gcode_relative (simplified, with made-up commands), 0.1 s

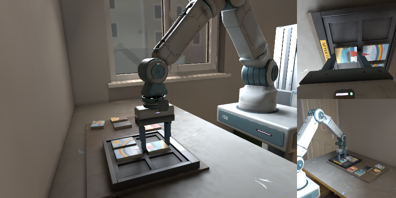R 585 102 38, 0 -1 -100, 100 1 0, 67. Base. Camera 757 583 291, -30 -93 -21, -95 32 -5

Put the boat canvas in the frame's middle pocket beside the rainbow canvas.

G91 G1 X0.0 Y0.0 Z0.0 A0.1 B-0.1 C0.0 S78.2
